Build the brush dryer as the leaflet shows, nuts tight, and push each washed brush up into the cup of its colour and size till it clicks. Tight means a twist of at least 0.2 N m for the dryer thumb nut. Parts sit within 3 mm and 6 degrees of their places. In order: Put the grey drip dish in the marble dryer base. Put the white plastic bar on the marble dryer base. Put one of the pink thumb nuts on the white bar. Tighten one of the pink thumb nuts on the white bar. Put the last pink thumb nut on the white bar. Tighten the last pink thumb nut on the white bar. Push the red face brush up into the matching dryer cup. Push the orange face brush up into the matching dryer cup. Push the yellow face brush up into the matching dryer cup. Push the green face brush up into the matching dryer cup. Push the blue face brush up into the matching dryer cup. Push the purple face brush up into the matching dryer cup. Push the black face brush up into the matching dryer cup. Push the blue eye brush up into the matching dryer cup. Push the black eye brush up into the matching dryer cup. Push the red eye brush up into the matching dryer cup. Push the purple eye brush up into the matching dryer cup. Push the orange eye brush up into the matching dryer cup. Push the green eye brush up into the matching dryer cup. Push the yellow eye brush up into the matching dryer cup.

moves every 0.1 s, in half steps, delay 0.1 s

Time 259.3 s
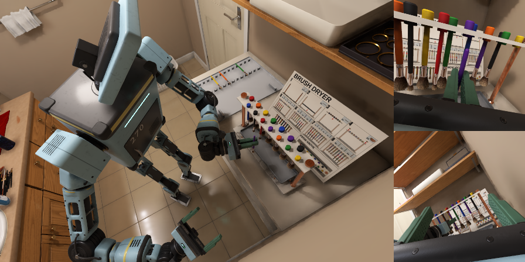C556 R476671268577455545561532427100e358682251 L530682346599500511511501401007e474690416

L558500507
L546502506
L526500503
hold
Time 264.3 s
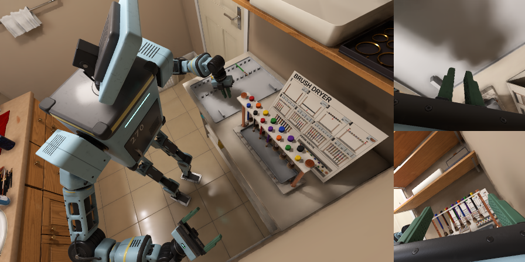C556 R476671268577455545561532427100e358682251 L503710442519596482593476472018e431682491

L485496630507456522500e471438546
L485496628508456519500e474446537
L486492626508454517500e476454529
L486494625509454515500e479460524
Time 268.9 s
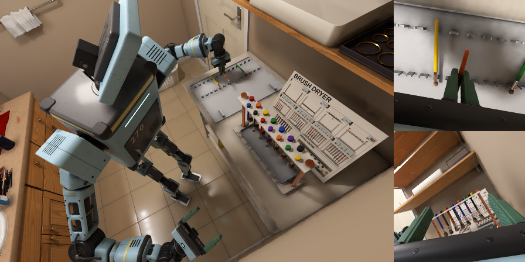C556 R476671268577455545561532427100e358682251 L500710488504600495595498532007e422666503

L509510376488538484500
L510508374488540482500
L510508373491540479500
L510508373491540477500
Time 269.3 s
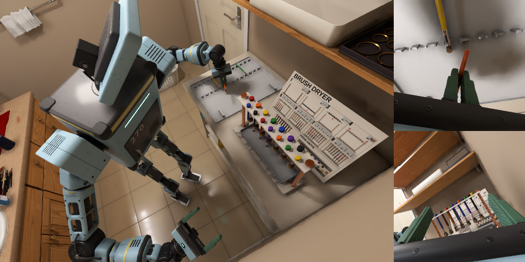C556 R476671268577455545561532427100e358682251 L501712461512598485599488504007e424670501

L510508373492538475500
L510506373494538474500
L511504371497538470500
L511504371500538467500e555524473
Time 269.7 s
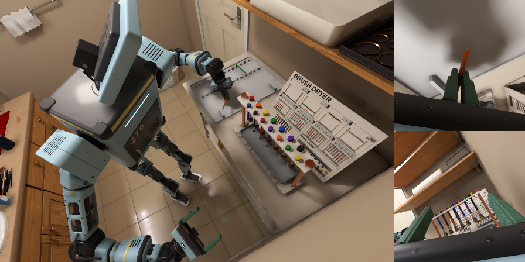C556 R476671268577455545561532427100e358682251 L503713434524594476592470477007e432671499

L510504373503538466500e554540458
L510502373505536464500e552552443
L509498372509536459500e545562429
L509494372512534455500e539570415
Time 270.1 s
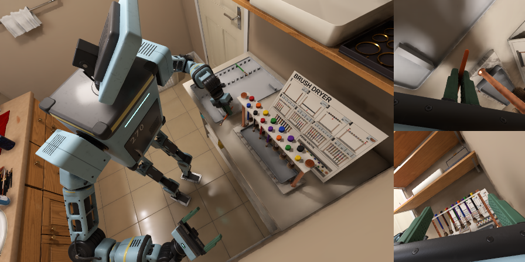C556 R476670268577455545561532427100e358682251 L504714407540587470572450452007e443679491

L516484374517530451500e538570402
L526472377521528443500e538562392
L537462383528522441500
L543456389533516438500
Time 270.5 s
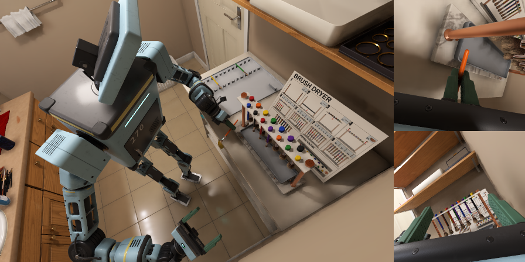C556 R476671268577455545561532427100e358682251 L508710380564571470537437432007e452693470

L549446393539510438500
L551444398545502437500
L554440403551496439500
L555436407556490442500
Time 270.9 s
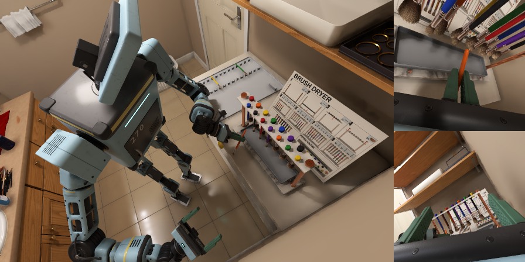C556 R476671268577455545561532427100e358682251 L518699357589541483506452413007e462699443

L556434413561484448500
L549438422559480455500
L538452440548482467500
L525468461532488479500
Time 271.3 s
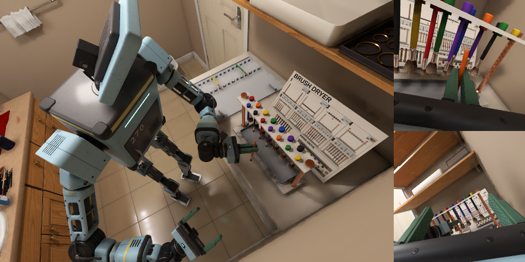C556 R476671268577455545561532427100e358682251 L529685338600507506507491401007e472692414

L513484483515494489500
L505494495505498497500
hold
L499502502
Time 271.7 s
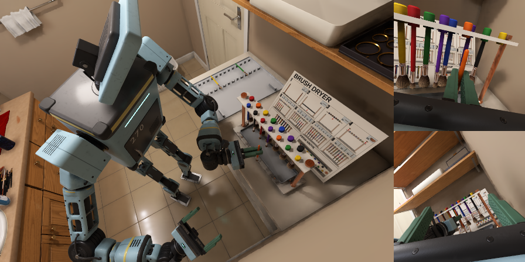C556 R476671268577455545561532427100e358682251 L531682335599499511511501401007e474688405

L501502502
L520502503
L540500506
L558500509
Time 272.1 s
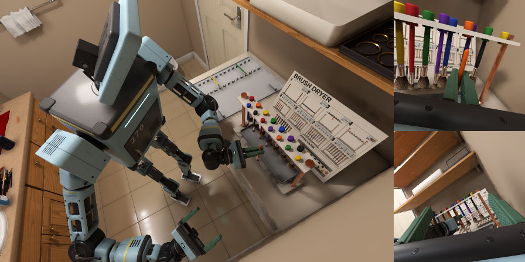C556 R476671268577455545561532427100e358682251 L534682335599499511511501401007e474687406

L564502508
L558502507
L544500505
L524500504
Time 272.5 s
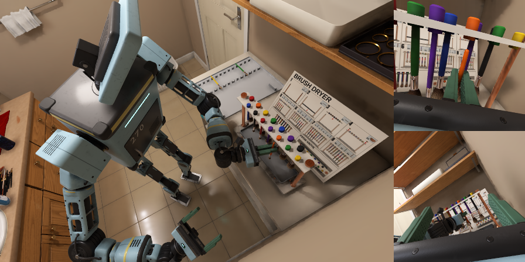C556 R476671268577455545561532427100e358682251 L547682337599499511511501401007e477684406

L508502502
hold
hold
L499486498
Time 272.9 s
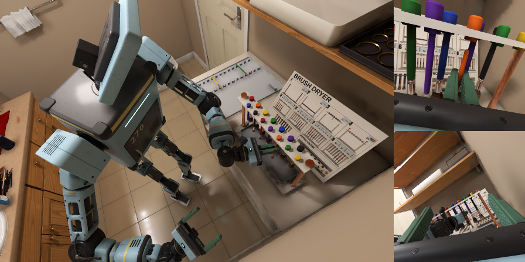C556 R476671268577455545561532427100e358682251 L549682337599499511511501401007e478683406

L499470498
L500460500
L500462500
L500470500
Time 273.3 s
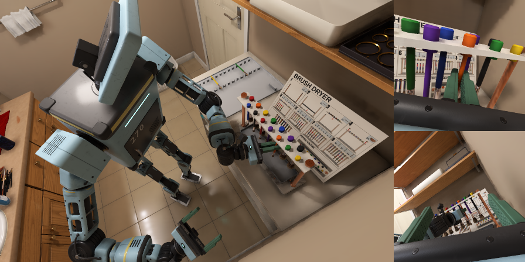C556 R476671268577455545561532427100e358682251 L549676337599499511511501401007e479682406

L500480500
L500490500
hold
hold
L500496500
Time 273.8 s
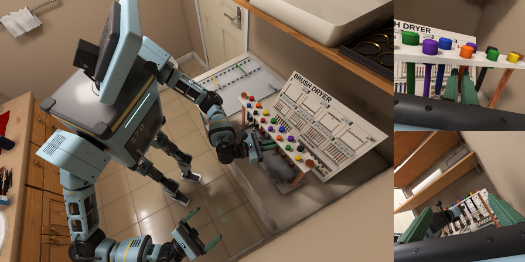C556 R476671268577455545561532427100e358682251 L549673337599500511511501401007e480681406

L498500499
L496502499
L494502498
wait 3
L494502498500500500514
L494502498500500500511
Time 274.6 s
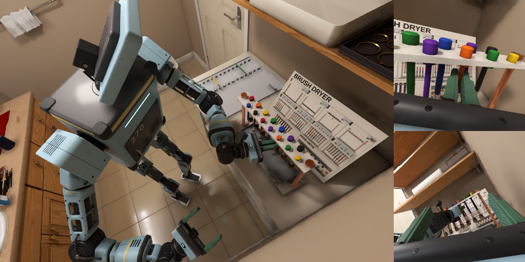C556 R476671268577455545561532427100e358682251 L549673337599499511511501401007e480681406

hold
hold
L490504499
L470504496
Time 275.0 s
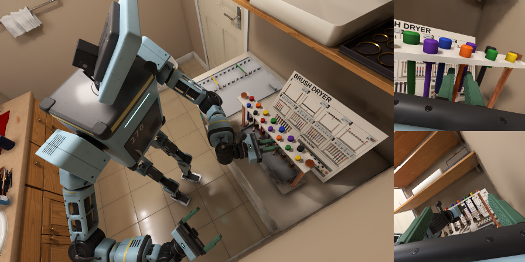C556 R476671268577455545561532427100e358682251 L548673337599499511511501401018e480681406

L443506496498500501500
L422510498495502505500
L422522515486504513500
L441534536474508522500e479534548
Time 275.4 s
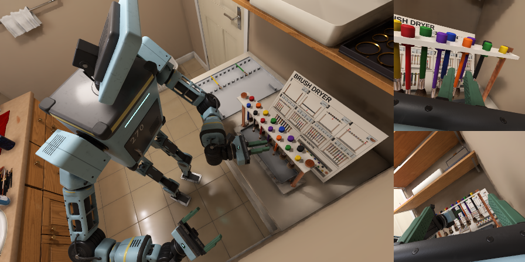C556 R476671268577455545561532427100e358682251 L534675336600503510510498400018e477685406

L457546561461508531500
L458558582452508543500
L454564591448504550500
L452562597449500553500
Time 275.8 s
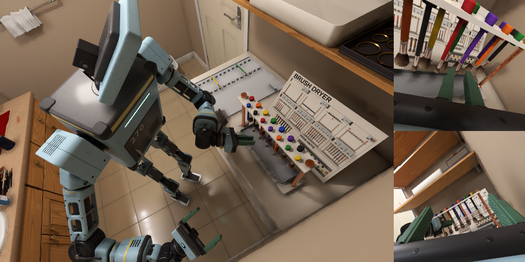C556 R476671268577455545561532427100e358682251 L524686351595531498508470405018e470694421

L453560601451494553500
L456558604457490555500
L460554607461486556500
L464548613465482555500
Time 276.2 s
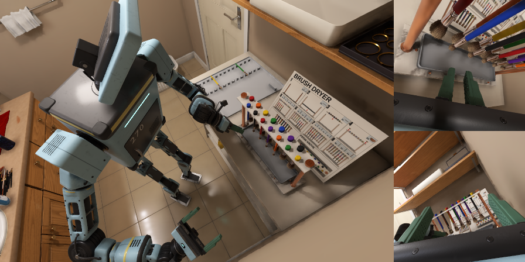C556 R476671268577455545561532427100e358682251 L515699373575564485529447420018e458701443

L472540617472478551500
L480534617477476548500
L490526619478474544500e452488564
L500516620482472537500e458486551
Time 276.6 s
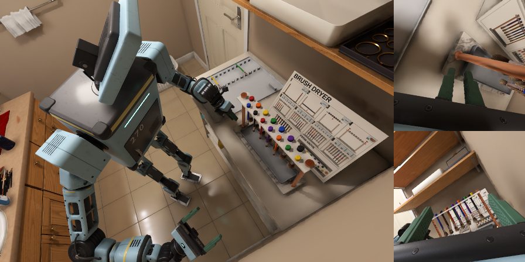C556 R476671268577455545561532427100e358682251 L510707398550584480561449439018e446700463

L509508622486470531500e468484543
L516502622488470530500
L518502622491470529500e492464556
L518500620492470525500e497444576
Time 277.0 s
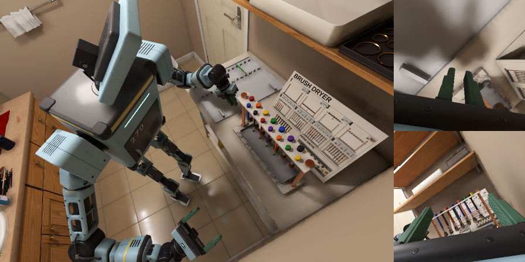C556 R476671268577455545561532427100e358682251 L512709424533592479583461460018e439696473

L518498620494468523500e498440572
L518498622496468524500e501442560
L518496622498468522500e503444550
L518498622501468521500e504442547
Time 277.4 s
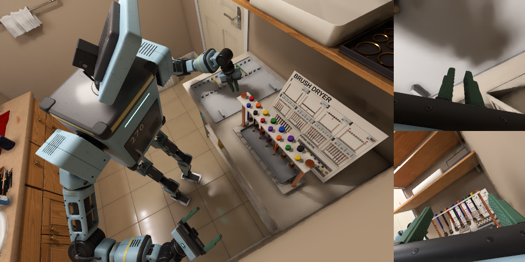C556 R476671268577455545561532427100e358682251 L517708451521596481595476482018e438684488

L518496622503466519500e509450536
L518496622506466518500
L518498622506466516500e518452527
L518496622509466515500e519442530
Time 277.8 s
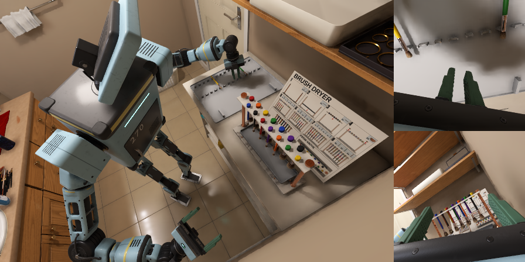C556 R476671268577455545561532427100e358682251 L521707477511599487599490507018e441674495

L518496622509466513500
L518494620510466511500
L516500612512468511500
L515506593511472507500
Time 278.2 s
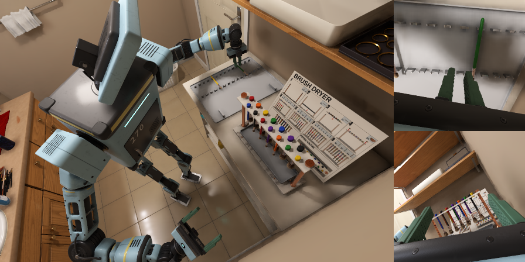C556 R476671268577455545561532427100e358682251 L525706504503600495595498532018e446663500

L512518565509480504500
L507532535
L502532515504498501500
hold
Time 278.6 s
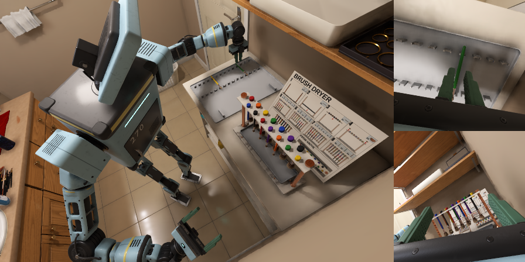C556 R476671268577455545561532427100e358682251 L528711516501600499590500543018e452658500

L500504500
hold
hold
L503516495
L505532489498498499500
